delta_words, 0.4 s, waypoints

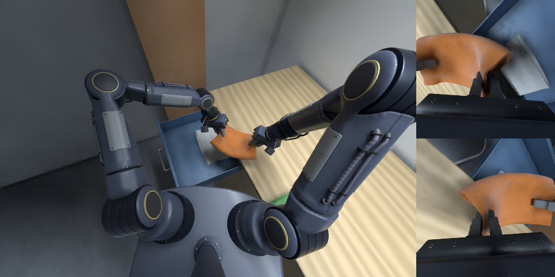R 208 656 342, -36 92 14, -86 -39 34, 12. L 63 657 401, 37 92 -14, -86 39 34, 13. Base. Head 6 60. Camera 1555, 0 87 50, 100 0 0

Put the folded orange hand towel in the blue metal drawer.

R left 154 down 13 away 3 cw 25 close 5 L left 112 down 14 away 55 cw 25 tipleft 1 close 5 B500500500 E501500
